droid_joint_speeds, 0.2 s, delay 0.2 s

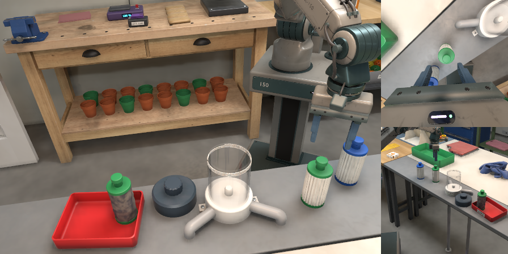R joints 10 45 50 87 -37 66 -135, 589 204 203, 0 -1 -100, 3 -100 1, 62. Torso joints 496. Camera 1222 202 650, -71 -41 -57, -46 89 -6

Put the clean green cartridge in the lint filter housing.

[0.00, 0.08, -0.07, 0.08, -0.07, -0.14, 0.02, 0.54, -0.001]
